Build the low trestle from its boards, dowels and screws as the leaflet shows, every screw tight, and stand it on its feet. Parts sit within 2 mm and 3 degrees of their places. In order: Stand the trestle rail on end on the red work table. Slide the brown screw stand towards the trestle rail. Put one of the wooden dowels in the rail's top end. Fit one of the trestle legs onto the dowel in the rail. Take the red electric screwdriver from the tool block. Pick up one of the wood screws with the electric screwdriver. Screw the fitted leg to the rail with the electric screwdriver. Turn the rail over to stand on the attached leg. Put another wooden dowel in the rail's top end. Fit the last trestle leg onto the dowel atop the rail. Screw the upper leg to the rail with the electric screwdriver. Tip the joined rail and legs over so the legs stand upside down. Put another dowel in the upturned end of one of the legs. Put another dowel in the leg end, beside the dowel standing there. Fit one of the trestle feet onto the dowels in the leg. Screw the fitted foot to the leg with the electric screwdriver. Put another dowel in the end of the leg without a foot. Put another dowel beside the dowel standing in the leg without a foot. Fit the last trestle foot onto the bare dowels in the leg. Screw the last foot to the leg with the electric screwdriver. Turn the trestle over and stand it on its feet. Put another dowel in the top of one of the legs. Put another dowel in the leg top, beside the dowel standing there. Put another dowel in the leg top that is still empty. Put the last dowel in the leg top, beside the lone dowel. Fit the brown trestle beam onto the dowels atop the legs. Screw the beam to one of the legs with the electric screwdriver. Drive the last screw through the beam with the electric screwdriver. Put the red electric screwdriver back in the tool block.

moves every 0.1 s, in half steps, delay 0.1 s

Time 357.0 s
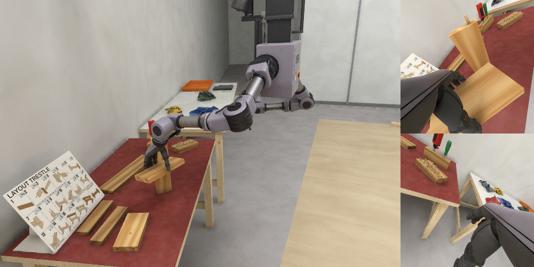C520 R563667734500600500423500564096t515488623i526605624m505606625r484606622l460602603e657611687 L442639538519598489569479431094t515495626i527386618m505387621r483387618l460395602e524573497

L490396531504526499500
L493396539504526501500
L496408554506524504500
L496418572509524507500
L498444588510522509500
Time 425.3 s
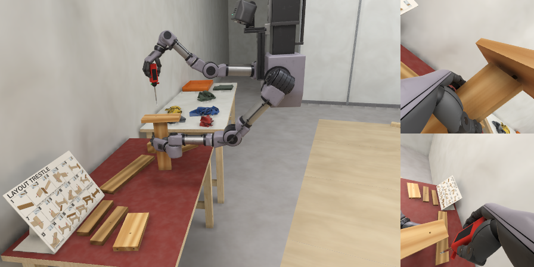C520 R422554662500600503417502444035t515523624i523573626m505573625r487572622l468567609e505552668 L428644643505504600600502494073t516495624i525407625m505407626r485407622l462406607e528623581

R504504418500480500500i499474492r499493498 Li499529498r500508501l491501499
R503502427500482500500i499474492r498494499 Li499529498r500508501l491501499
R504502446500488500500i499474492r498494499 Li499529498r499507500l491501499
R504498463500492500500i499474492r498494499 Li499529498m501514498r499506500l491501499
R501498478i499474492r498493499 Li499529498m501514498r499507500l491501499
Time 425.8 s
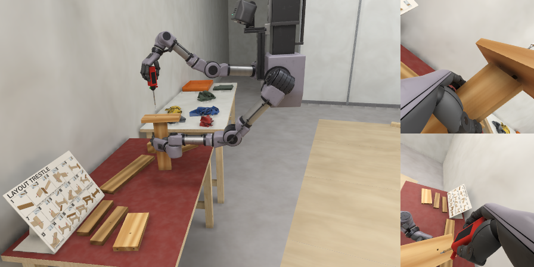C520 R424555643500600504427503432035t515523624i523573626m505573625r487572622l468567609e507550659 L428644643505504600600502494073t516495624i525407625m505407626r485407622l462406607e528623581

R499498492500498500500i499474492r498493499 Li499529498r499507500l491501499
Ri499474492r498493498 Li499529499m501514499r500507500l491501499
Ri499474492r499493498 Li499529499m501514499r500507500l491501499
Ri499474492r499493498 Li499529499m501514499r500507500l491501499
Ri499474492r498494499 Lt505447485i499529498r500508501l491501499
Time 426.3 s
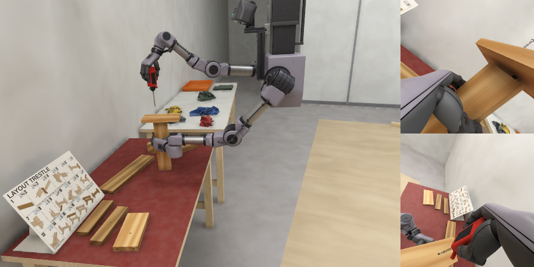C520 R424555640500600504429503430035t515523624i523573626m505573625r487572622l468567609e507549658 L428644643505504600600502494073t516495624i525407625m505407626r485407622l462406607e528623581

Ri499474492r498494499 Li499529498r500508501l491501499
Ri499474492r498494499 Li499529498r500508501l491501499
Ri499474492r498493498 Li499529498r499507500l491501499
R498500501i499474492r498493498 Li500529498r499506500l491501499
R500506500i499474492r498494499 Li500529498r499507500l491501499
R501516502i499474492m500484495r498494499 Li500529498r500507500l491501499
R501524502498500501500i499474492r498494499 Li500529498r500507500l491501499
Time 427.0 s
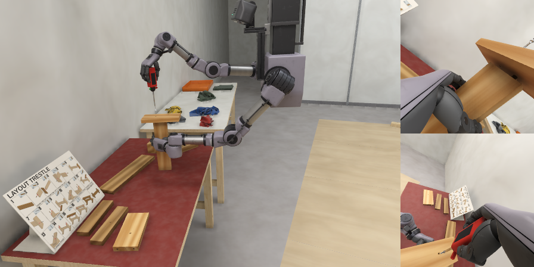C520 R424557640500600504429503430035t515523624i523573626m505573625r487572622l468567609e507550658 L428644643505504600600501494073t516495624i525407625m505407626r485407622l462406607e528623581

R500526500i499474492r498493499 Lt504447485i500529498r500507500l491501499
R500522500i499474492r498493499 Li500529498r500507500l491501499
R500516500i499474492r498493498 Li500529498m501514498r500508500l491501499
R498508501i499474492r498493498 Li500529498m501514498r500508501l491501499
R497506499i499474492r498493498 Li500529498r500508501l491501499
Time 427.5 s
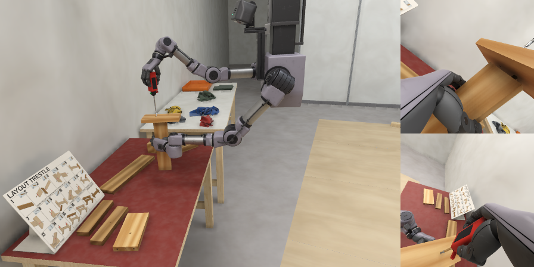C520 R424563640500600503428502430035t515523624i523573626m505573626r487572622l468567609e507557658 L428644643505504600600501494073t516495624i525407625m505407625r485407622l462406607e528623581

Ri499474492r498494499 Li500529498m501514499r500508501l491501499
R500500500i499474492r498494499 Li500529498m501514499r499507500l490501499
Ri499474492r498494499 Li500529498m501514499r499507500l490501499
Ri499474492r498494499 Li500529498r499507500l490501499
R500496500i499474492r498494499 Li500529498r500507500l490501499
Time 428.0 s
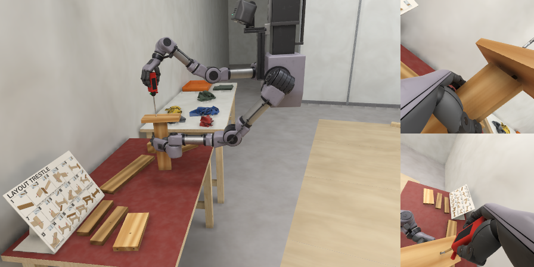C520 R424563640500600503429502430035t515523624i523573626m505573626r487572622l468567609e507557658 L428644643505504600600501494073t516495624i525407625m505407625r485407622l462406607e528623581

R500486500i499474492r498494499 Li500529498r500507500l490501499
R500482500i499474492r498494499 Li500529498r500507500l490501499
Ri499474492m500484494r498493498 Li500529498r500508500l490501499
R497494499i499474492r498493498 Li500529498r500508501l490501499
R496496499i499474492r498493498 Li500529498r500508501l490501499
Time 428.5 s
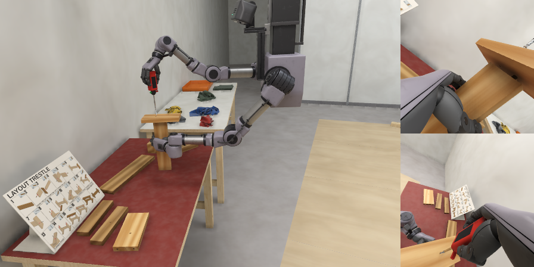C520 R424561640500600503429502430035t515523624i523573626m505573625r487572622l468567609e507555658 L428644643505504600600501494073t515495624i525407625m505407625r485407622l462406607e528623581

R494498500i499474492r498494499 Li500529498r500508501l490501499
R496502501i499474492r498494499 Li500529498r499507500l490501499
R498506501i499474492r498494499 Li500529498r499507500l490501499
R500506500i499474492r498494499 Li500529498r499507500l490501499
R499506498i499474492r498494499 Li500529498r499507500l490501499
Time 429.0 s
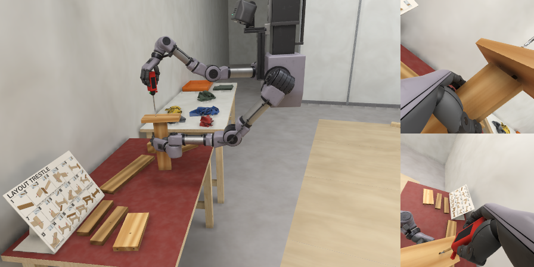C520 R423562640500600503428502430035t515523624i523573626m505573625r487573622l468567609e507555658 L428644643505504600600501494073t515495624i525407625m505407625r485407622l462406607e528623581

R499504498i499474492r498494499 Li500529498r500507500l490501499
Ri499474492r498494499 Li500529498r500507500l490501499
R498500501i499474492r498493499 Li500529498r500508500l490501499
Ri499474492r498493498 Li500529498r500508501l490501499
Ri499474492r498493498 Li500529498r500508501l490501499
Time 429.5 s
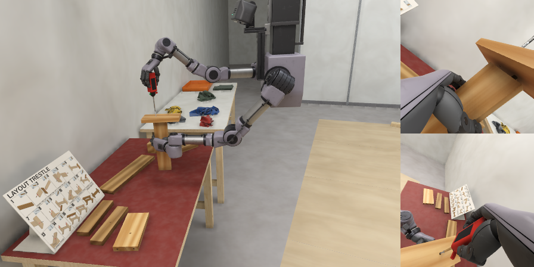C520 R423563640500600503429502430035t515523624i523573626m505573625r487572622l468567609e507556658 L428644643505504600600501494073t515495624i525407625m505407625r485407622l462406607e528623581

Ri499474492r498493498 Li500529498r500508501l490501499
Ri499474492r498494499 Li500529498r499507500l490501499
Ri499474492r498494499 Li500529498r499507500l490501499
R500500500i499474492r498494499 Li500529498r499507500l490501499
R500506500i499474492r498494499 Li500529498r499507500l490501498
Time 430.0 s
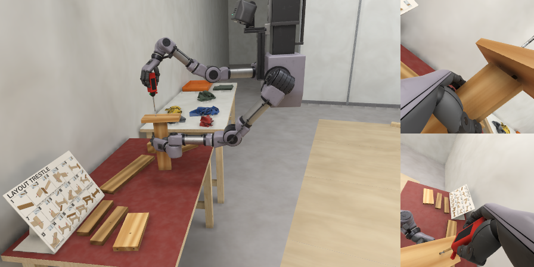C520 R423563640500600503429502430035t515523624i523573626m505573625r487572622l468567609e507556658 L428644643505504600600501494073t515495624i525407625m505407625r485407622l462406607e528623581

R500512500i499474492r498494499 Li500529498r499507500l489501498
R500512500i499474492r498494499 Li500529498m501514498r499507500l489501498
R500510500i499474492r498493499 Li500529498m501514498r500508501l489501498
R498512501i499474492r498493498 Li500529498m501514498r500508501l489501498
R498514501i499474492r498493498 Li500529498m501514499r500508501l489501498
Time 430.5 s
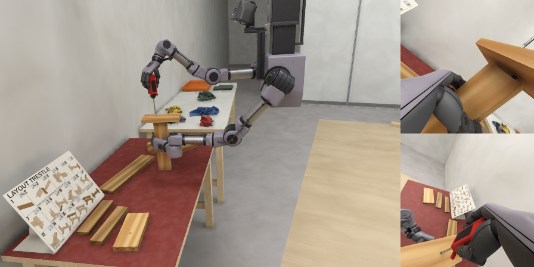C520 R423566640500600503429502430035t515523624i523573626m505573625r487572622l468567609e507559658 L428644643505504600600501494073t515495624i525407625m505407625r485407622l462406607e528623581

R498512501i499474492r498493498 Li500529498m501514499r499507500l489500498
R500510500i499474492r498494499 Li500529498m501514499r499507500l489500498
R500512500i499474492r498494499 Li500529498m501514499r499507500l489501498
R500514500i499474492r498494499 Li500530498m501514499r499507500l489501498
R498512501i499474492r498494499 Li500530499m501514499r499507500l489501498
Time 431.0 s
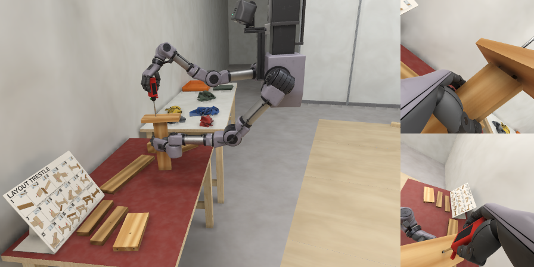C520 R423570640500600503428502430035t515523624i523573626m505573625r487573622l468567609e507562657 L428644643505504600600501494073t515495624i525407625m505407625r485406622l462405607e528623581

R498514501i499474492r498494499 Li500530499m501514499r499508500l489501498
R500518500i499474492r498493499 L500500500i500530498m501514499r500508501l489501498
R502524499500498500500t506545479i499474492r498493498 Li500530498m501515499r500508501l489501498
R503530501i499474492r498493498 Li500530498m501515499r500508501l489501498
R503534501i499475493r498493498 Li500530498m501515498r499507500l489501498
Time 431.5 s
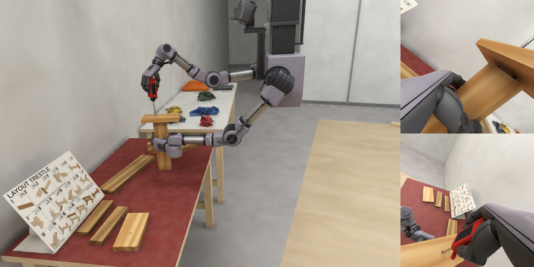C520 R423571640498600503429501430035t515523624i523573626m505573625r487573622l468567609e507564657 L428644643506504600600501494073t516495624i525407625m505407625r485406622l462405607e528623581

R503536501t506545479i498473491m500485495 Li500530498m501515498r499507500l489501498
R503538501 Li500530498m501515498r499507500l489500498
R504538501 Li500530498m501514499r499507500l489500498
R504538501 Li500530498m501514499r499507500l489500498
R504540501 Li500530498m501514499r499507500l489500498
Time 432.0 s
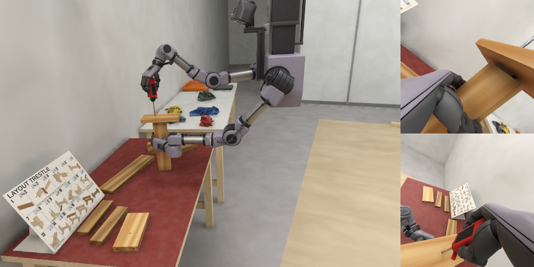C520 R423571640497600503429500429035t513522624i523572625m505573625r487573621l468567609e507565657 L428643643506504600600501494073t516495624i525407625m505407625r485406622l462405607e528623581

Rr500494499 Li500530498m501514498r500508501l489500498
Li500530498m501514498r500508501l489500498
R504538501 Li500530498m501514498r499508501l489500498
R504540501 Lt504447485i500530498m501514499r499507500l489500498
Li500530498m501514499r499507500l489500498
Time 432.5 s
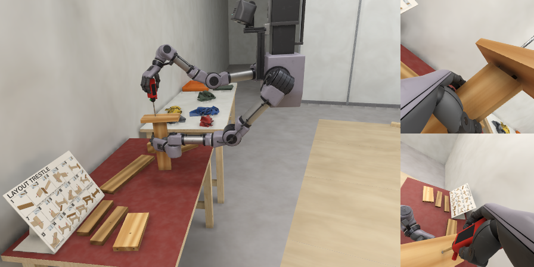C520 R422572640497600503429500429035t511522623i523571625m505573625r487575622l468567609e507565657 L428643643506504600600501494073t516495624i525407625m505407625r485406622l462405607e528623581

Li500530498m501514499r499507500l489500498
R504540501 Li500530498m501515499r499507500l489500498
Li500530498m501515499r499507500l489500498
Li500530498m501515499r499507500l489500498
R503540501 Li500530498m501514498r499508500l489500498
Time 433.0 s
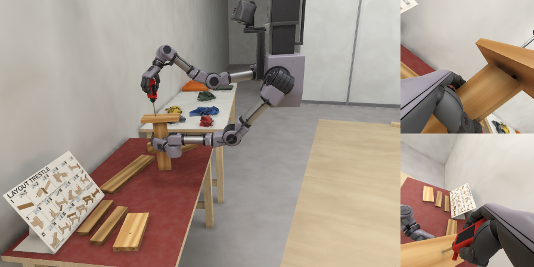C520 R422572640497600503429500429035t510522623i523571625m505573625r487575622l468567609e507566657 L428643643506504600600501494073t515495624i525407625m505407625r485406622l462405607e528623581

Li500530498m501514498r499508501l489501498
R505540502 Li500530498m501514499r499508501l489501498
Li500530498m501514499r499508501l489500498
R504540501 Li500530498m501514499r499507500l489500498
Rt511546480r501493499 Li500530498m501514499r499507500l489500498
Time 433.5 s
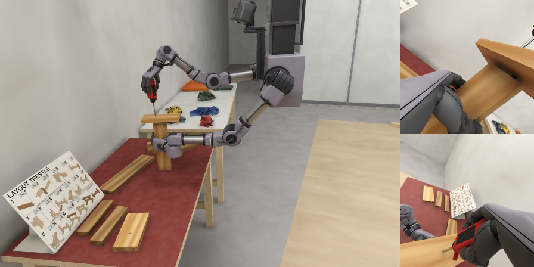C520 R422573641497600503430500429035t508522623i523571625m505573625r487576622l468567609e507566657 L428643643506504600600501494073t515495624i525407625m505407625r485406622l462405607e528623581

R504540501 Li500530498m501514499r499507500l489500498
R504542501 Li500530498m501514499r499507500l489500498
Li500530498m501514499r499507500l489500498
Rr501493498 Li500530498m501514499r499507500l489500498
R505540502 Li500530498m501514499r499507500l489500498
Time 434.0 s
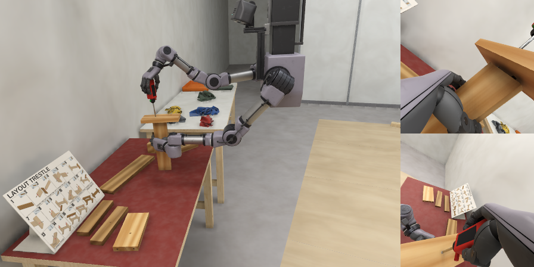C520 R422574640497600503430500429034t504522623i523570624m505574625r486578622l468567609e507567657 L428643643506504600600501494073t515495624i525407625m505407625r485406622l462405607e528623581

R505542502 Lt504447485i500530498m501514499r499508500l489500498
Rr500493499 Li500530498m501514499r499508501l489500498
Li500530498m501514499r499508501l489500498
Li500530498m501514499r499508501l489500498
Li500530498m501514499r499507500l489500498
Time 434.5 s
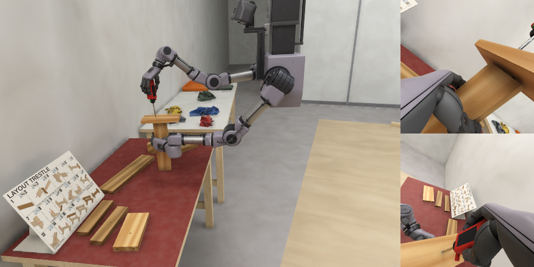C520 R422574641497600503430500429034t503522622i522569624m505574625r486579622l468567609e507567657 L428643643506504600600501494073t515495624i525407625m505407625r485406622l462405607e528623580

Li500530499m501514499r499507500l489501498
Li500530499m501515499r499507500l489501498
Li500530498m501515499r499507500l489501498
Li500530498m501515499r499507500l489500498
Li500530498m501514498r499507500l489500498
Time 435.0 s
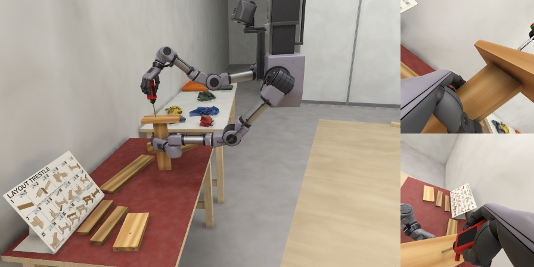C520 R422574641497600503430500429034t502522622i522569624m505574625r486579622l468567609e507567657 L428643643506504600600501494073t515495624i525407625m505407626r485406622l462405607e528623581

R504536501 Li500529498m501514498r499507500l489500498
R504538501 Li500529498m501514498r499507500l489500498
R504540501 Li500529498m501514499r499507500l488500498
Li500529498m501514499r499508501l488500498
R505540502 Li500529498m501514499r499508501l488500498
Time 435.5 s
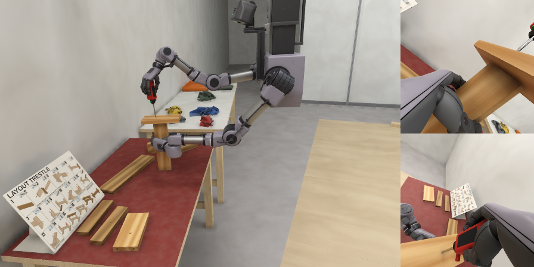C520 R422575640497600503430500429034t501522622i522568624m505574625r486579622l468567609e508568657 L428643643507504600600501493073t515495624i525407625m505407625r485407621l462405607e528623580

Li500529498m501514499r499507500l488500498
R503540501 Li500529498m501514499r499507500l488500498
Li500529498m501514498r499507500l488500498
Li500529498m501514498r499507500l488501498
Rt522547481i499482494r500493499 Li500529498m501514498r499507500l488501498
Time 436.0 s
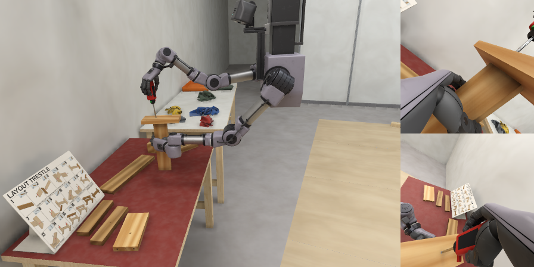C520 R422575640497600503430500428033t497521621i522565623m505573624r486579622l468567609e508568657 L428643643507504600600501493073t515495624i525407625m505407625r485407622l462405607e528623580

Li500529498m501514499r499507500l488501498
R505534502 Li500529498m501514499r499507500l488500498
R505524502 Li500529498m501514499r499507500l488500498
R505512502 Li500529498m501514499r499507500l488500498
R503498501 Li500529498m501514498r499508501l488501498
R501482502 Li500529498m501514498r499508501l488501498
R498466501t517546481i498479493 Li500529499m501514499r499508501l488501498
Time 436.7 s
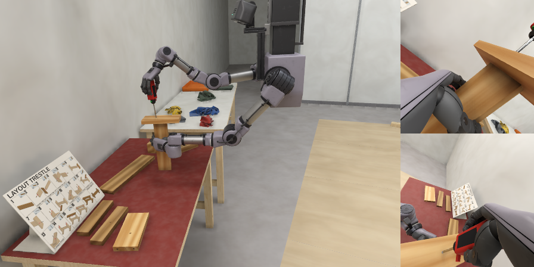C520 R423574641499600503430501429034t503521623i522568624m505573625r486578621l468567609e507567657 L428643643507504600600501493073t515495624i525407625m505407625r485406622l462405607e527623580

R498454501t511546481i498475491 Lt505447485i500529498m501514499r499507500l488501498
R498454501 Li500529498m501514499r499507500l488501498
R498466501t510545481m500484495 Li500530498m501515499r499507500l488501498
Li500530499m501515499r499507500l488501498
Rt510545481 Li500530499m501515499r499508500l488501498
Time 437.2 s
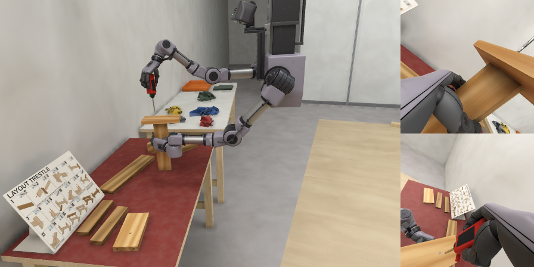C520 R423565641499600503429502430034t503522623i522569625m505574625r486578621l468567609e507558658 L428643643506504600600501494073t515495624i525407625m505406625r485406622l462405607e528623581

R500498500 Li500530499m501515499r499508501l488501498
Rt510544482 Li500530498m501515498r499508501l488501498
R499498509500502500500 Li500530498m501515498r499508501l488501498
R498498529500506500500 Li500530498m501515498r499507500l488501498
R494498555501508502500 Li500530499m501515499r499507500l488501498
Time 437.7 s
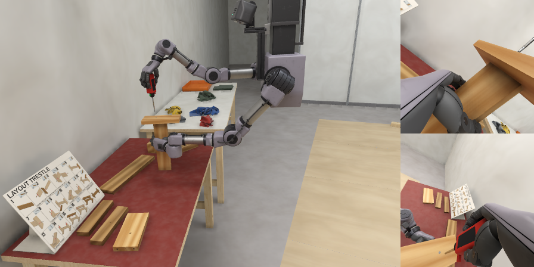C520 R423565642500600503428502430034t500522622i522568625m505573625r486579621l468567609e506558658 L428643643505504600600501494073t515494624i525407625m505406625r485406622l462405607e528623581

R493502581501512502500 Li500530499m501515499r499507500l488501498
R493510598500514500500t511544482i498477491r501494500 Li500530499m501515499r499508500l488501498
R494520606500516500500 Li500530498m501515498r499508501l488501498
R495526604499516503500 Lt505448485i500530498m501515498r499508501l488501498
R499536604498516501500 Li500530498m501515498r499508501l488501498
